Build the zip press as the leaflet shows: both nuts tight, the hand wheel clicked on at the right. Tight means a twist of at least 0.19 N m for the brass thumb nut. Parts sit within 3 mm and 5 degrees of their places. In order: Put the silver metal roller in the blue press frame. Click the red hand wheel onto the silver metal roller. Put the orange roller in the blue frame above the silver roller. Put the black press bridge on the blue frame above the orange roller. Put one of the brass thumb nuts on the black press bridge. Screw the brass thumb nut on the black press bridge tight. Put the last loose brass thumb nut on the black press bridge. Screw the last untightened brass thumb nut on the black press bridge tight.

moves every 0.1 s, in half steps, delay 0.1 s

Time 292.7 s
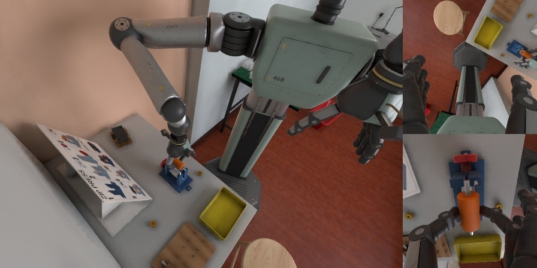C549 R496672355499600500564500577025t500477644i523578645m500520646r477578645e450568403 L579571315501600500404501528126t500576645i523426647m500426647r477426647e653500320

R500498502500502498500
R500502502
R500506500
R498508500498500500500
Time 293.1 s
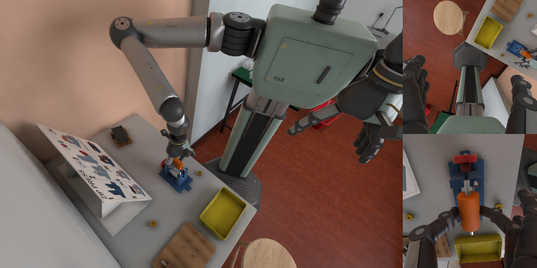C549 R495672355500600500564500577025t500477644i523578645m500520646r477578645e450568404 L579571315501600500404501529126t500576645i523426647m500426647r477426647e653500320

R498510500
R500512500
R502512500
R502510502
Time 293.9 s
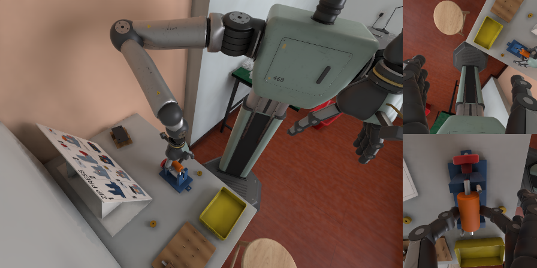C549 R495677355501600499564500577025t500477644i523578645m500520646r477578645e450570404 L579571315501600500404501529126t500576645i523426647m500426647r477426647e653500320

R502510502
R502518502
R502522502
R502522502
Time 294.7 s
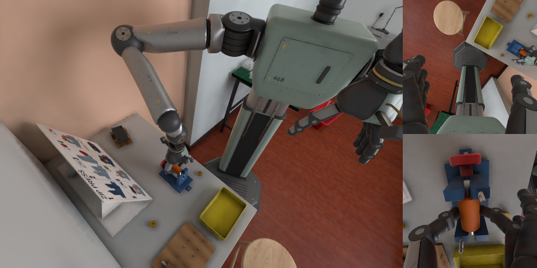C549 R495684355501600500564500577025t500477644i523578645m500520646r477578645e451573402 L579571315501600500404501529126t500576645i523426647m500426647r477426647e653500320

hold
R502498502
hold
Rt500514495m500479492
Rt500505499m500493498
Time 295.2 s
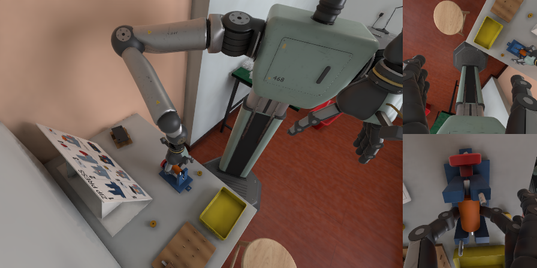C549 R495685355501600499564500577025t500477644i523578645m500520646r477578645e451573402 L579571315501600500404501529126t500576645i523426647m500426647r477426647e653500320

R502498502500502500500t500499500m500500501
Rm500501500
Rt500499500
R502496502500498500500m500500499
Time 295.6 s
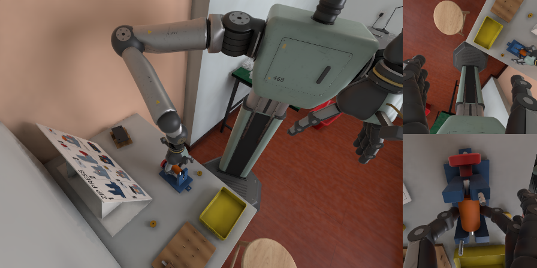C549 R495685355501600499565500576029t500475644i523578645m500522647r477578645e451573402 L579571315501600500404501529126t500576645i523426647m500426647r477426647e653500320

R502490502t500497500m500502500
R502472500t500493500i500508496m500508500r500508496
R500452502t500488500i500515491m500511500r500515491
R490436509t500487500i500519488m500513500r500519488
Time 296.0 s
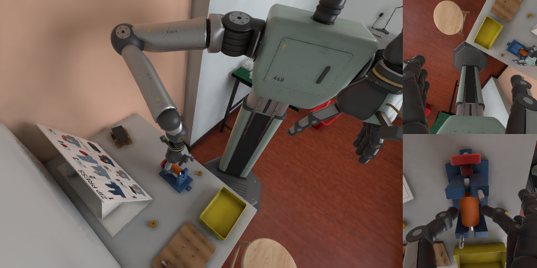C549 R495682355501600499564500577034t500473645i523579645m500525646r477579645e451572403 L579571315501600500404501529126t500576645i523426647m500426647r477426647e653500320

R477430519500502500500t500489500i500516490m500511500r500516490
R450444537500506500500i500511492r500511492
R423464555500508500500i500506495r500506495
R406484566500510500500i500503497
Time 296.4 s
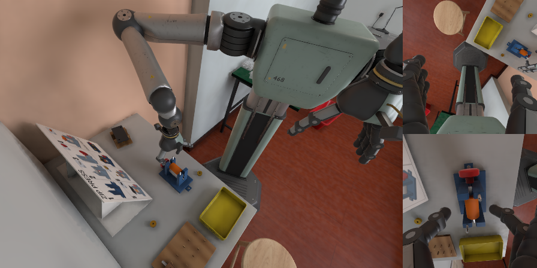C549 R486668360501600499566500575061t500460645i523600632m500538646r477600632e450567415 L579571315501600500404500529126t500576645i523426647m500426647r477426647e653500320

R396496570500510500500i500502498r500502498
R396504572500510500500
R394506572500510502500e527494583
R394510570500510502500e526498567
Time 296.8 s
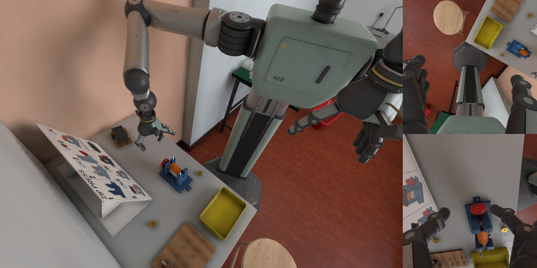C549 R463668376501600499572500569062t500459645i523602629m500539646r477602629e453563440 L579571315501600500404501529126t500576645i523426647m500426647r477426647e653500320

R394516572500510502500e523498553
R396520572500510502500e518496535
R396526572500510500500e511498519
R398534570500512500500e502500504
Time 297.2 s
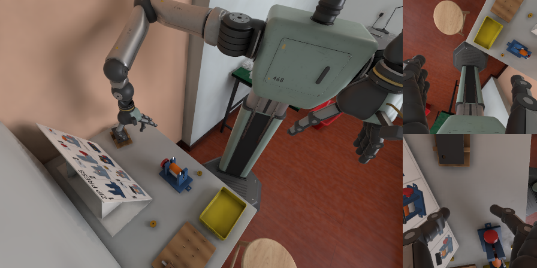C549 R443671389501600500576499565062t500459645i523602629m500539646r477602629e458563452 L579571315501600500404500528126t500576645i523426647m500426647r477426647e653500321

R406540566500510502500e493506490
R421542555500508502500
R442536541500508502500
R469522526
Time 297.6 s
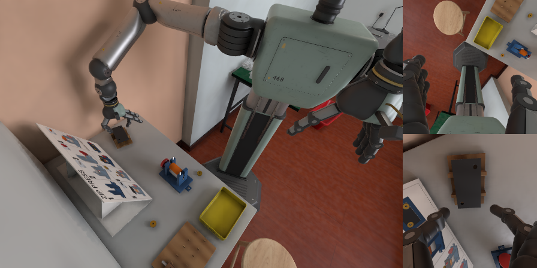C549 R420681404502600500581499558062t500459645i523602629m500539646r477602629e458563451 L579571315501600500404501529126t500576645i523426647m500426647r477426647e653500320

hold
hold
R502496502500500502500
R502500502
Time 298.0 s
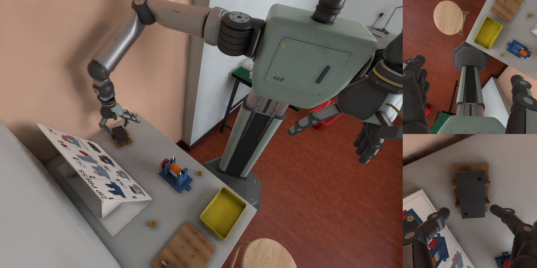C549 R417683406501600500582499557062t500459645i523602629m500539646r477602629e457563450 L579571315501600500404501529126t500576645i523426647m500426647r477426647e653500320

R504516504
R506532506500500502500
R506540506
R506540504500500502500
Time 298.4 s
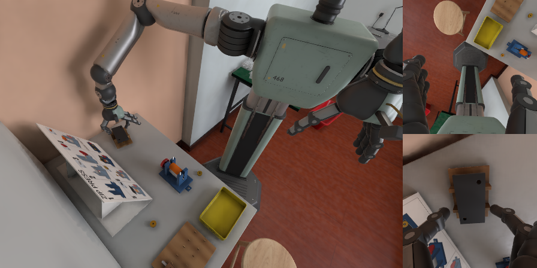C549 R418688407500600500582500557062t500459645i523602629m500539646r477602629e456564448 L579571315501600500404501529126t500576645i523426647m500426647r477426647e653500320

R504532504
R502522502
R502510500
hold
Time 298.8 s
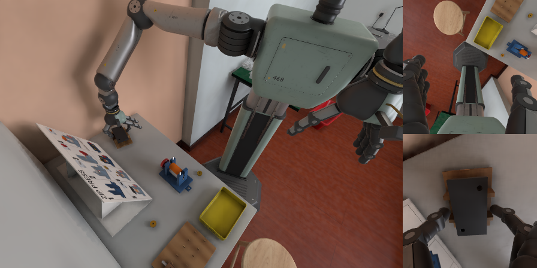C549 R418695407500600500582500557062t500459645i523602629m500539646r477602629e454565443 L579571315501600500404501529126t500576645i523426647m500426647r477426647e653500320

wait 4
R502498500
hold
hold
hold
R504498502t500503500m500497500
R504500502500502500500t500507500m500493500
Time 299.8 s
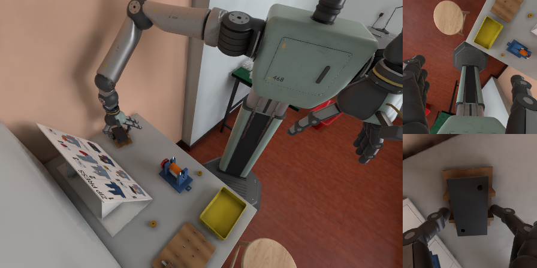C549 R418695407499600500582500557062t500459645i523602629m500539646r477602629e454565442 L579571315501600500404501529126t500576645i523426647m500426647r477426647e653500320

Rt500510500m500490500
R502498502500500500500t500507499i500499501m500490499r500499501
R502498502t500499500i500501500m500500501r500501500
R502496502500498500500t500510498i500498502m500484497r500498502
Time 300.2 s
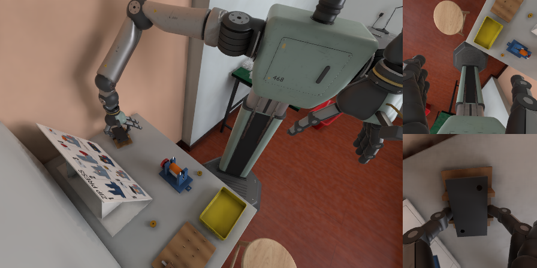C549 R418696407500600500582500557051t500465645i523602629m500533646r477602629e454565442 L579571315501600500404501529126t500576645i523426647m500426647r477426647e653500320

R502492502t500521495i500495504m500469490r500495505
R504484500t500529491i500494505m500459483r500494505
R508466496t500527492i500494505m500463485r500494505
R516450491498498500500i500494505m500464486r500494505
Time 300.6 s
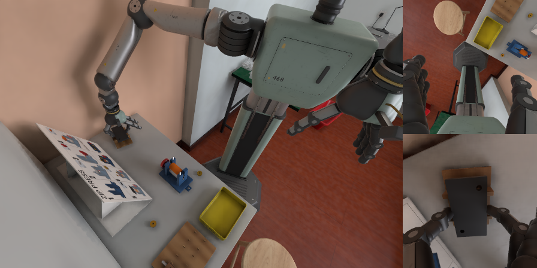C549 R419694407500600500582500558048t500466645i523598633m500531646r477599633e454565443 L579571315501600500404501529126t500576645i523426647m500426647r477426647e653500320

R539438476498496500500t500524493i500493505m500466487r500494505
R562432460500494500500t500522494i500493505m500467488r500493505
R581436445502492500500i500493504m500469489
R593444438500490500500t500521495i500493504m500469490
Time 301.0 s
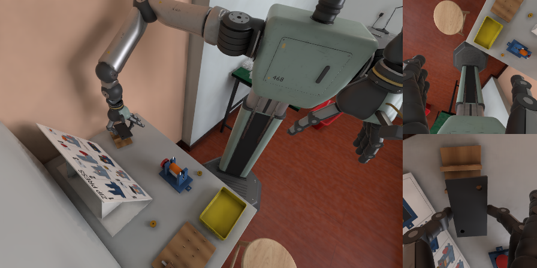C549 R428680400500600500580501560047t500466644i523590639m500531646r477591639e458562452 L579571315501600500404501529126t500576645i523426647m500426647r477426647e653500320

R598450434500490498500i500494504m500470490r500497502
R600454432500490498500t500520495i500493503r500497502
R602460432500490500500i500495502m500471490
R604466432502490500500i500498501r500499500
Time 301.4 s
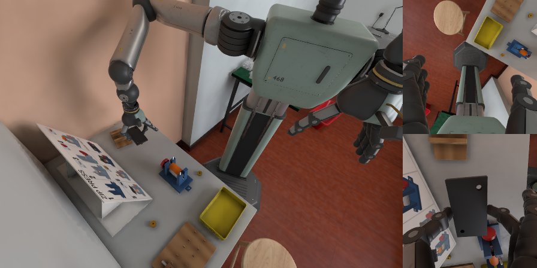C549 R447671387500600500575501566048t500466644i523584643m500531646r477587641e457561451 L579571315501600500404501528126t500576645i523426647m500426647r477426647e653500320

R606468430502490498500i500497501
R604470430500490498500r500499500
R606476432500490498500r500496502
R606482432500490500500
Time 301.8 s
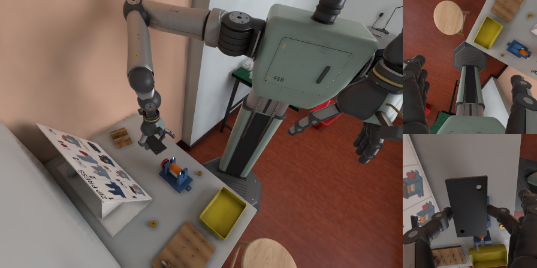C549 R469664372500600500570500571048t500466644i523578645m500531646r477586642e452563437 L579571315501600500404501529126t500576645i523426647m500426647r477426647e653500320

R598492436500490500500r500495502e485510381
R587502445500490500500
R560512458500494500500r500497501
R539520480r500497501
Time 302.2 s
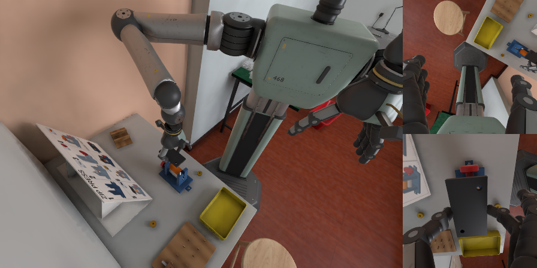C549 R490663357499600499565501576048t500466644i523577645m500531646r477580644e449566413 L579571315501600500404501529126t500576645i523426647m500426647r477426647e653500320

R518514493500498498500
hold
hold
R502496500
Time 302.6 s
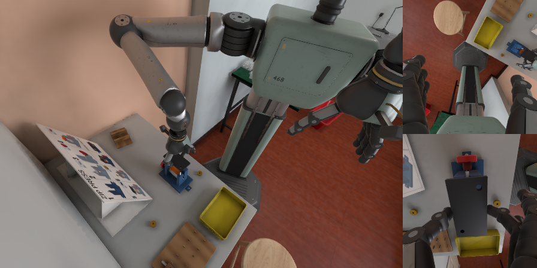C549 R495666355500600500563500577048t500466644i523577645m500531646r477578645e450568406 L579571315501600500404501529126t500576645i523426647m500426647r477426647e653499320

hold
hold
R502508500
R502518500500502502500
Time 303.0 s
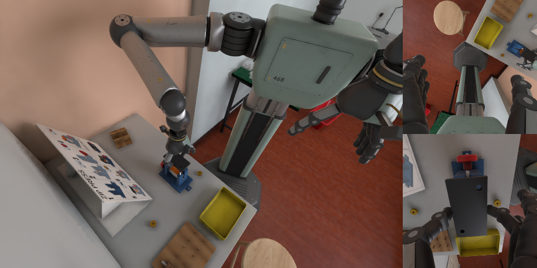C549 R495666354500600500563500577048t500466644i523577645m500531646r477578645e450568406 L579571315501600500404501529126t500576645i523426647m500426647r477426647e653500320

R502524502
R502524500
R502522500
R502520502
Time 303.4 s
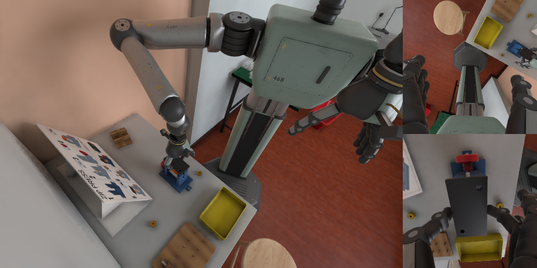C549 R495672354500600500564500577048t500466644i523577645m500531646r477578645e450570404 L579571315501600500404501529126t500576645i523426647m500426647r477426647e653500320

R502520502
R502520502
R502518502
R502514500
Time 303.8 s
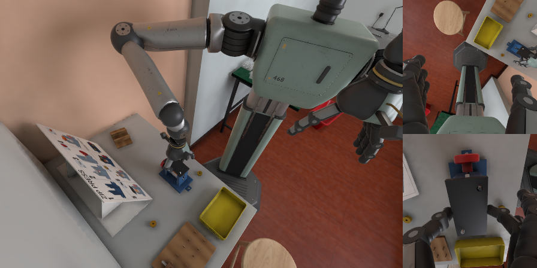C549 R495677354499600500564500577048t500466644i523577645m500532646r477578645e451572403 L579571315501600500404501529126t500576645i523426647m500426647r477426647e653500320

R502506500
hold
hold
Rt500510498m500484496
R502498500500502500500t500501500m500499500
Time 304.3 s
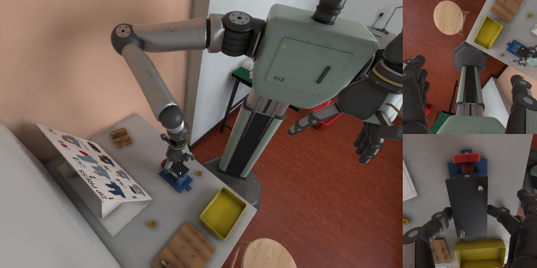C549 R495678354500600500564500577048t500466644i523577645m500532646r477578645e451572402 L579571315501600500404501529126t500576645i523426647m500426647r477426647e653500320

Rt500499500m500501500
hold
R502496502500498500500t500499500
R502494502t500498500i500502499m500501500r500502499
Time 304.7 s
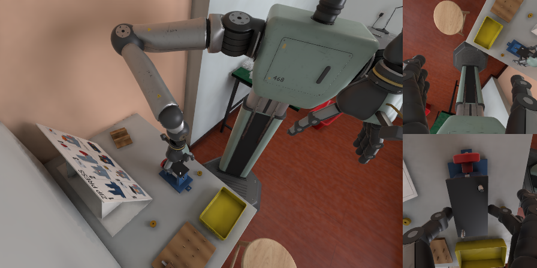C549 R495678354500600500565500576052t500465645i523577645m500535647r477578645e451572402 L579571315501600500404501529126t500576645i523426647m500426647r477426647e653500320

R502480500500502502500t500495500i500503499m500504500r500503499
R502464498500506502500t500493500i500514493m500506500r500514493
R499450490500518500500t500495500i500517491r500517491
R495446480500534500500i500515490m500502500r500516490
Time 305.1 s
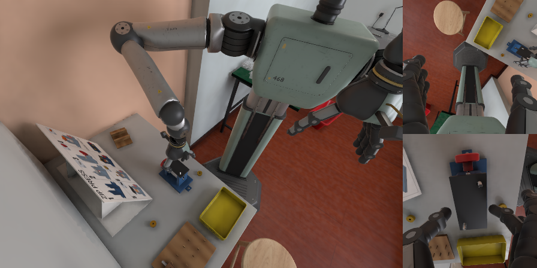C549 R495673353499600500567500574060t500460645i523586641m500538647r477586641e451571403 L579571315501600500404501529126t500576645i523426647m500426647r477426647e653500320

R490454463500552500500t500499500i500511492r500511492
R485470451502564500500i500508493
R483486443502570500500i500506495e508496457
R482498439500572500500r500504496e509494453
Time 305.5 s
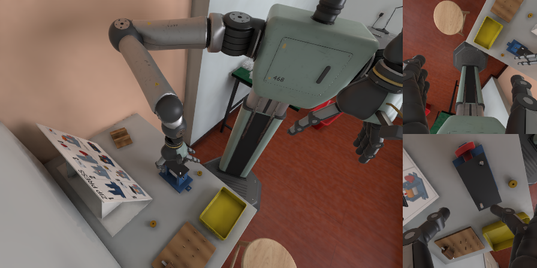C549 R492665344500600501591500541063t500459645i523600632m500540647r477599633e451568400 L579571315501600500404501529126t500576645i523426647m500426647r477426647e653500320

R482506439500572502500i500502498e511500451
R484512441500570502500r500503497
R485516443500572500500
R483518443500572500500
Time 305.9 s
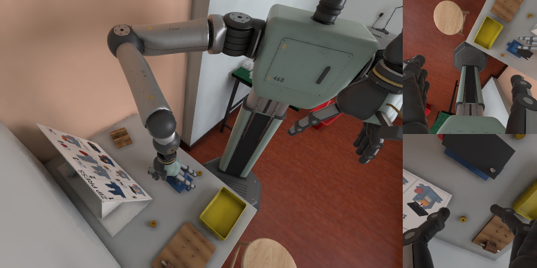C549 R488666332499600501600501494063t500459645i523602630m500540647r477599633e453569390 L579571315501600500404501529126t500576645i523426647m500426647r477426647e653500321

R483522443500572502500
R483526445498572502500
R483530447498572502500r500504496
R485530447498572500500
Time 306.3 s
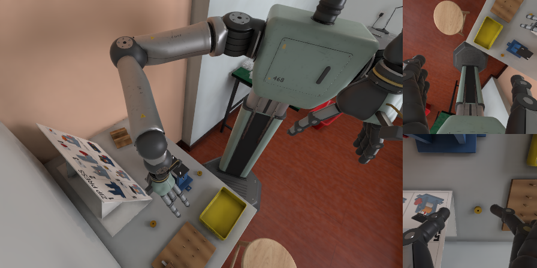C549 R484672318500600501578501437063t500459645i523602629m500540647r477599632e457573382 L579571315501600500404501529126t500576645i523426647m500426647r477426647e653500321

R485532449500570500500
R485536453500570500500e527524456
R487540455498570502500e530526458
R488542459498568502500e530530464
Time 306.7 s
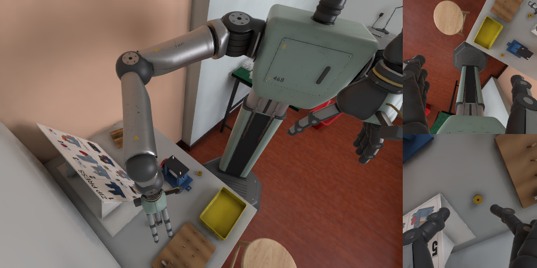C549 R480681307501600501534501406063t500459645i523602629m500540647r477599632e462578373 L579571315501600500404501529126t500576645i523426647m500426647r477426647e653500321

R490536469498558500500
R495530478500546500500
R497516488500526502500
hold
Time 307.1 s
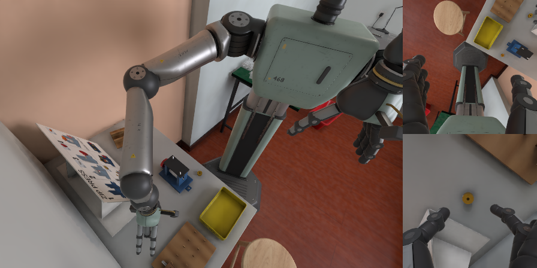C549 R478689300501600501495501400063t500459645i523602629m500540647r477599632e467584366 L579571315501600500404501529126t500576645i523426647m500426647r477426647e653499321

hold
R502498502498500500500
R502498502
hold
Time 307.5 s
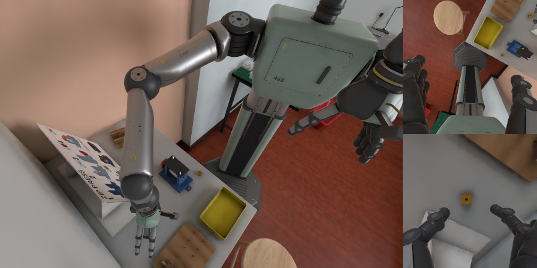C549 R478689300500600500493500400063t500459645i523602629m500540647r477599632e468585366 L579571315501600500404501529126t500576645i523426647m500426647r477426647e653499321

Rt500502500m500498500r500503497
R502502502t500505500m500495500
R502506504500502500500t500509500m500492500
R502510506t500511500m500489500
R502512506500504500500t500511500m500489500
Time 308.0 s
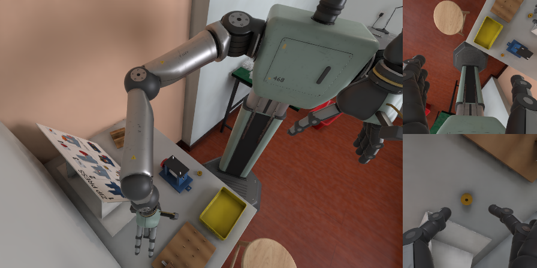C549 R478690300500600500493500400056t500462645i523602629m500536647r477599633e468585366 L579571315501600500404501529126t500576645i523426647m500426647r477426647e653499321

R502512506t500507499i500499502m500490498r500503497
R502512504500504502500t500501500i500501500m500499500r500504496
R502514506t500501500m500499500
R502516506498504500500t500504499i500499500m500494499r500504496
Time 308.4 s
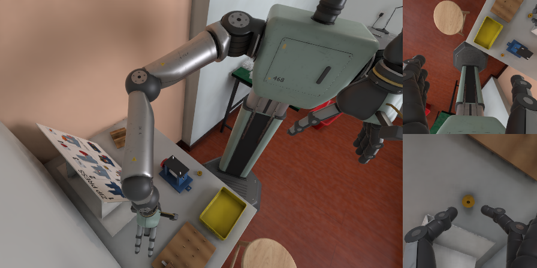C549 R478693301500600501490501401036t500471644i523603629m500525646r477598633e469587366 L579571315501600500404501529126t500576645i523426647m500426647r477426647e653499321

R502522504t500513497i500497503m500480494r500501499
R502524502t500502501i500501500m500500501r500504496
R502524502t500499501r500502498
R502520502m500510503
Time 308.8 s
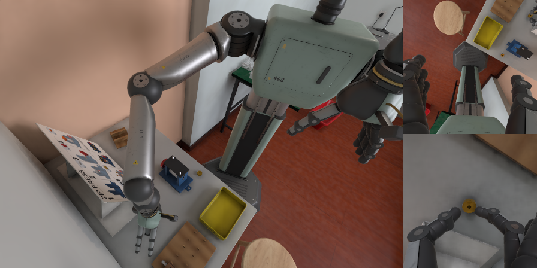C549 R478698302500600500488500401019t500478643i523601630m500514643r477597634e470590366 L579571315501600500404501529126t500576645i523426647m500426647r477426647e653499321

R502510502
hold
hold
R502498502
Rt500501500m500498500r500507494
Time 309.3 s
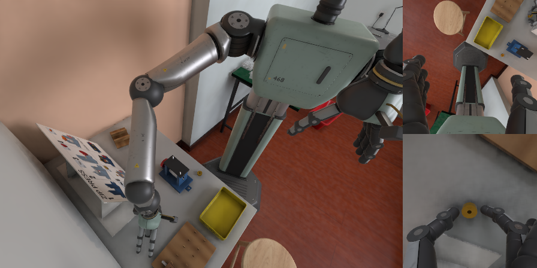C549 R478701302500600500488500401032t500474645i523603629m500524647r477596635e471591366 L579571315501600500404501529126t500576645i523426647m500426647r477426647e653499321

R502498502t500504500m500495500
R502498502500502500500
Rt500504500m500495500
Rt500504500m500495500
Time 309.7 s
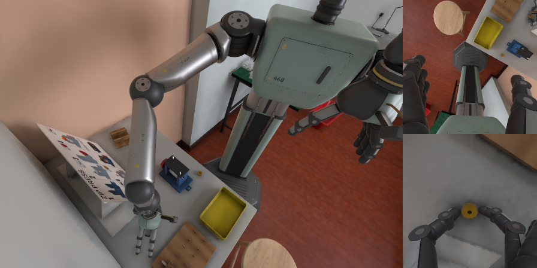C549 R478701302500600500487500401025t500477645i523603629m500520647r477601631e471591366 L579571315501600500404501529126t500576645i523426647m500426647r477426647e653499321

Rt500504500
R502496504500498502500t500501500m500498499
R502490504t500503499i500498502m500494498r500500499
R502482502t500505498i500494505m500490496r500496503
R504466502500494500500r500493505
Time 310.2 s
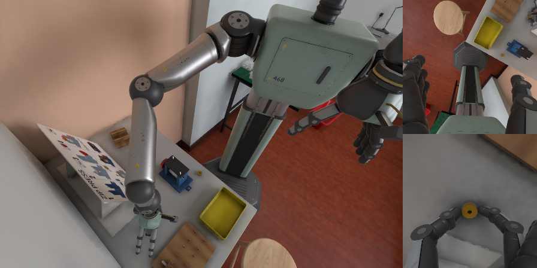C549 R478701302500600500488500401022t500479645i523603629m500519647r477601631e470591366 L579571315501600500404501529126t500576645i523426647m500426647r477426647e653499321

R506454506500482500500t500506498i500494505m500490497r500494505
R509450514500464500500i500494505r500496503
R511452519500446500500i500493505e482464505
R516456525500432500500i500493505r500499501
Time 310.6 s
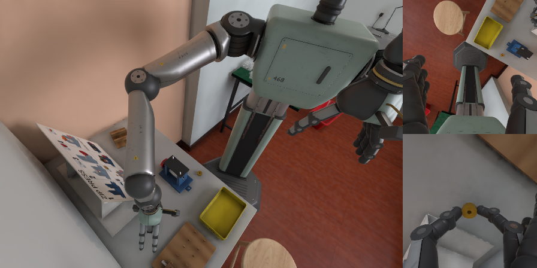C549 R479692303500600500502500400021t500479645i523596635m500517646r477591639e467587369 L579571315501600500404501529126t500576645i523426647m500426647r477426647e653499321

R518458527500426500500i500493504r500499501
R520462531502424500500i500493504
R520464533500426500500i500493504
R520466535500424500500i500493504
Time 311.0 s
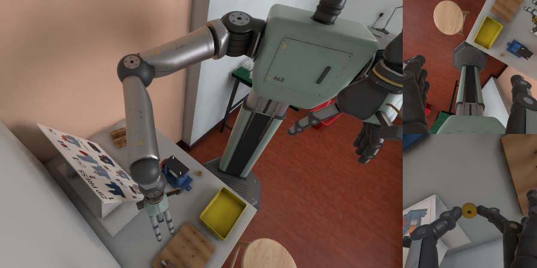C549 R482684309500600500554500416020t500479645i523587641m500517646r477589640e462579373 L579571315501600500404501529126t500576645i523426647m500426647r477426647e653499321

R520466535500424500500
R522468535500426500500e489472513
R522470537500426500500
R522470537500424500500
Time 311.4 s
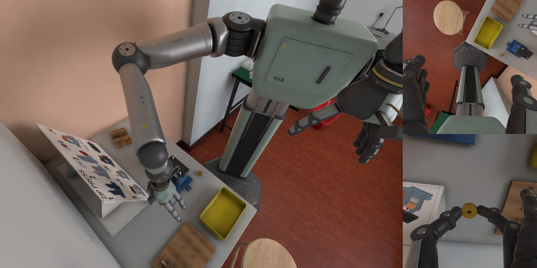C549 R486677316500600499591500459020t500479645i523581644m500517646r477589640e458573378 L579571315501600500404501529126t500576645i523426647m500426647r477426647e653500321

R522472539500424500500
R522472539500424500500
R524472539500424500500
R524474541500424500500
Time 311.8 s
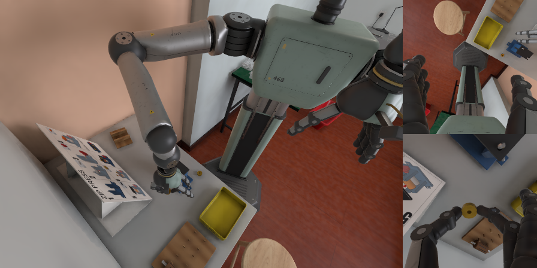C549 R490671324500600499599500515020t500479645i523580644m500517646r477589640e456569383 L579571315501600500404501529126t500576645i523426647m500426647r477426647e653500321

R524476539500424500500e495484512
R524478541500424500500e495480512
R524480541500426500500
R525482543500426500500
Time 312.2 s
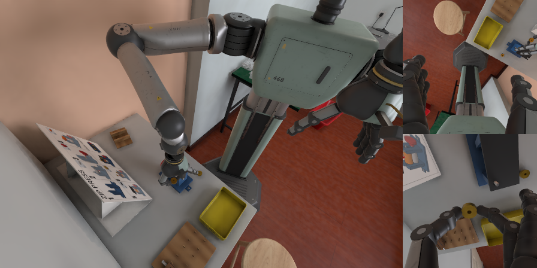C549 R495666333500600499574500567020t500479645i523580644m500517646r477589640e454566387 L579571315501600500404501529126t500576645i523426647m500426647r477426647e653500321

R525486543500424500500
R524494541500428500500
R522504535500438500500
R516514525500456500500
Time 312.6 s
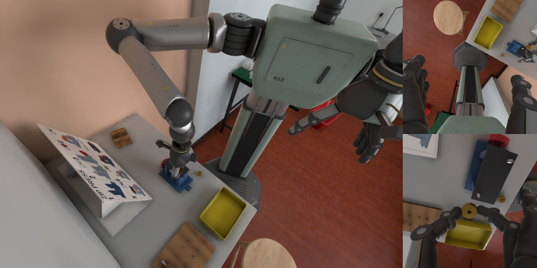C549 R500663341500600499527500596020t500479645i523580644m500517646r477589640e453565391 L579571315501600500404501529126t500576645i523426647m500426647r477426647e653500320

R511520515500474500500
R506514508500488500500
hold
R502498502
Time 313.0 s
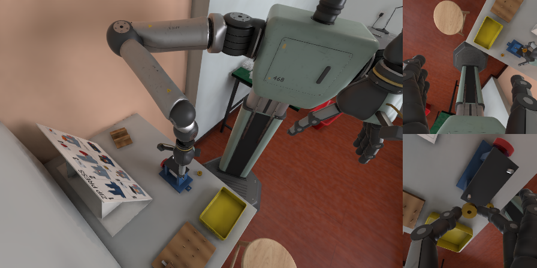C549 R502667345501600500504500600020t500479645i523580644m500517646r477589640e453567392 L579571315501600500404501529126t500576645i523426647m500426647r477426647e653500320

hold
hold
R498500502
R496504502
R494508502500500502500
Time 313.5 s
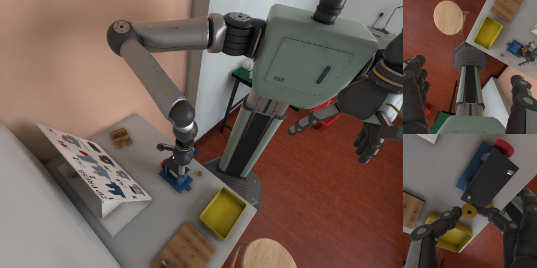C549 R501667345501600500504500600020t500479645i523580644m500517646r477589640e452567392 L579571315501600500404501529126t500576645i523426647m500426647r477426647e653500320

R494510502
R496512502
R498512502
R500512500
